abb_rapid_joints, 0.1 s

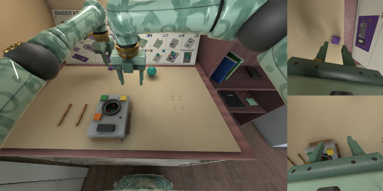R joints 125 3 -99 82 142 -102 110, 506 48 91, 0 1 -100, -2 -100 -1, 66. L joints 106 11 -74 34 121 -124 -43, 702 192 58, -1 0 -100, 95 -31 -1, 38. Torso joints 188. Base. Head 0 51. Camera 213 0 364, 63 0 -78, 0 -100 0
T_ROB_R: MoveAbsJ [125.1,2.5,-99.1,81.8,142.4,-102.2,109.6], vmax, fine, tool0;
T_ROB_R: g_MoveTo 66.2;
T_ROB_L: MoveAbsJ [106.4,11.0,-74.4,34.1,120.8,-123.9,-42.9], vmax, fine, tool0;
T_ROB_L: g_MoveTo 38.2;
Set_torso [188.4];
Set_base [0.0,0.0,0.0];
Set_head [-0.1,51.2];

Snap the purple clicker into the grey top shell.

T_ROB_R: MoveAbsJ [123.0,5.0,-99.2,75.0,142.1,-105.5,102.5], vmax, fine, tool0;
T_ROB_L: MoveAbsJ [106.3,10.9,-74.4,33.9,119.9,-123.0,-43.5], vmax, fine, tool0;
Set_base [0.0,0.1,0.0];
Set_head [-0.2,51.2];
